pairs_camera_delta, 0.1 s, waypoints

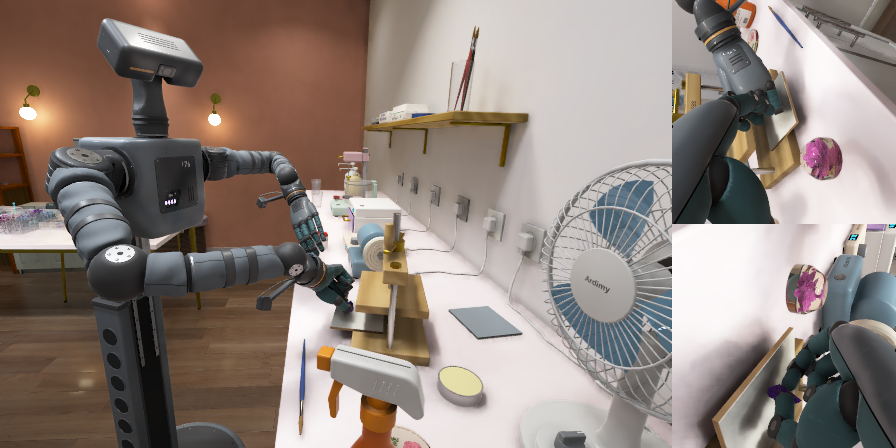R 34 190 735, 71 68 18, -10 -16 98, 0, tips 18 40 105, 19 58 107, 6 45 64, -10 43 57, -22 42 52. L -58 63 898, 48 85 23, -2 -25 97, 96, tips 16 27 114, 21 -121 115, 4 -121 116, -12 -122 112, -28 -116 93. Camera 412, 3 -97 -26

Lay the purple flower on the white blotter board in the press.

R: position x=+2 y=+1 z=+1 rotation rx=+0.0 ry=+0.0 rz=+0.1 grip=+1 thumb thumb_x=+0 thumb_y=+1 thumb_z=-1 index index_x=+0 index_y=-2 index_z=-1 middle middle_x=+0 middle_y=+0 middle_z=+0 ring ring_x=+0 ring_y=-2 ring_z=+1 little little_x=+1 little_y=-1 little_z=+1 | L: position x=+0 y=+0 z=+0 rotation rx=+0.0 ry=+0.2 rz=-0.1 thumb thumb_x=+0 thumb_y=+0 thumb_z=+0 middle middle_x=+0 middle_y=+1 middle_z=+0 ring ring_x=+0 ring_y=+0 ring_z=+0 little little_x=+0 little_y=-1 little_z=-1
